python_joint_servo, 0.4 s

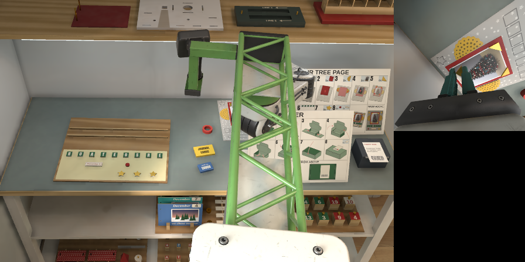R joints 37 76 -105 54 -92 64 122, 940 -43 861, 9 5 -99, -97 22 -8, 16. Torso joints 496. Base. Camera -724 103 2225, 72 5 -69, 10 -99 3
arm.servo_j([0.638, 1.327, -1.829, 0.942, -1.608, 1.122, 2.135])
arm.gripper.move(0.016)
torso.move(0.496)
base.move(0.000, 0.000, 0.000)

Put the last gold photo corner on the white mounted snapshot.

arm.servo_j([0.546, 1.295, -1.820, 0.796, -1.621, 1.088, 2.482])
arm.gripper.move(0.011)
